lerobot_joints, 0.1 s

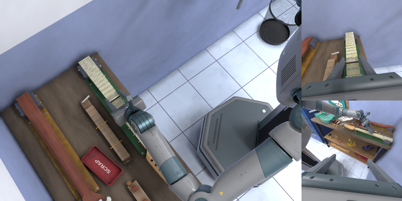R joints 24 57 11 137 -66 92 -10, 394 -252 280, 15 73 -67, 96 -28 -9, 128. L joints 51 46 -56 100 -121 45 7, 750 181 84, 61 -51 -60, -64 -77 0, 57. Torso joints 772. Base. Camera 495 630 1318, 8 -35 -93, -98 -22 0
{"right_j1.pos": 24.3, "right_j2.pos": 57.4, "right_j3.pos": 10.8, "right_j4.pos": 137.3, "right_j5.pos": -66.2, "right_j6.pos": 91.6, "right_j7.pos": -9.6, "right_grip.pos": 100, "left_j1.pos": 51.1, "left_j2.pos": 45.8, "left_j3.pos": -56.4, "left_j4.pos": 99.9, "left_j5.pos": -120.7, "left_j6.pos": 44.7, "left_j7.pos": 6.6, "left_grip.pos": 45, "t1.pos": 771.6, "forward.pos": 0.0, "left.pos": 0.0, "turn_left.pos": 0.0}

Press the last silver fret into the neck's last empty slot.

{"right_j1.pos": 24.3, "right_j2.pos": 57.4, "right_j3.pos": 10.7, "right_j4.pos": 137.3, "right_j5.pos": -66.2, "right_j6.pos": 91.6, "right_j7.pos": -9.6, "right_grip.pos": 100, "left_j1.pos": 50.4, "left_j2.pos": 45.6, "left_j3.pos": -56.6, "left_j4.pos": 99.4, "left_j5.pos": -120.9, "left_j6.pos": 43.8, "left_j7.pos": 6.1, "left_grip.pos": 37, "t1.pos": 771.5, "forward.pos": 0.0, "left.pos": 0.0, "turn_left.pos": 0.0}
